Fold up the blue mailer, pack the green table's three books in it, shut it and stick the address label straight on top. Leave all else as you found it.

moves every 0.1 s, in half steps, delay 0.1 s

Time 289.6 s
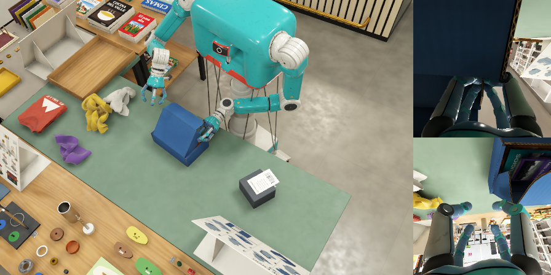C555 R406820536473584453514455412053t500467623i533500623m500533623r467500624e404810624 L458843497435508424552577463003t500509620i507500619m500493620r492500621e564830537

R539472449528500475500t500495500i505500500m500505500r495500500e468438400
R557474437529500477500t500499500i501500500m500501500r499500500e475428389
R570482434528502483500t500495500i505500500m500505500r495500500e487426390
R580488435525502486500t500499500i501500500m500501500r499500500e502428397
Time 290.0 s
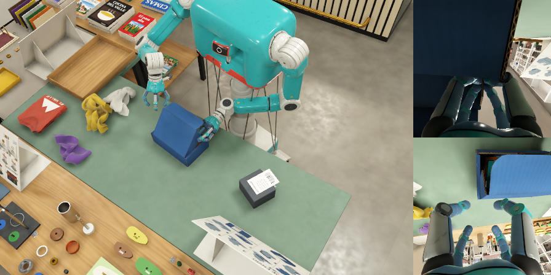C555 R415815526490595471508472404059t500463623i536500623m500536623r464500624e398797602 L458843497435508424553577463003t500509620i507500619m500493620r492500621e564830537

R586498445517502492500t500496500i505500500m500505500r495500500e513436410
R592508453512502501500t500499500i502500500m500502500r498500500e521440419
R594516460509502507500t500497500i504500500m500504500r496500500e530444423
R594518462506502508500e546460426
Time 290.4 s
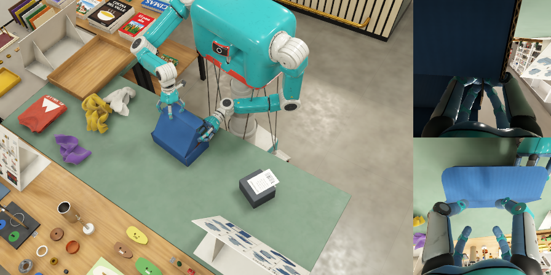C555 R434815514495599486505487401065t500461623i539500623m500539623r461500624e400782581 L458843497435508424553577464003t500509620i507500619m500493620r492500621e564830537

R565512475505502505500
R527504491
hold
R499498502
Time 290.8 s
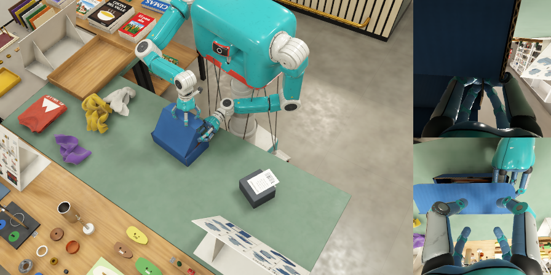C555 R448818508490599490504491401069t500459623i541500623m500541623r459500624e408777569 L458843497435508424552577463003t500509620i507500619m500493620r492500621e564830537

hold
R496512507498498501500
R487534517495498505500
R487538515489498509500
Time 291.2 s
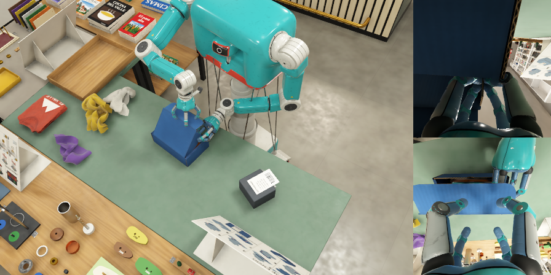C555 R448819509490599489505490401069t500459623i541500623m500541623r459500624e407778570 L458843497435508424552577464003t500509620i507500619m500493620r492500621e564830537

R493524504484500514500
R498512499486500513500
hold
hold
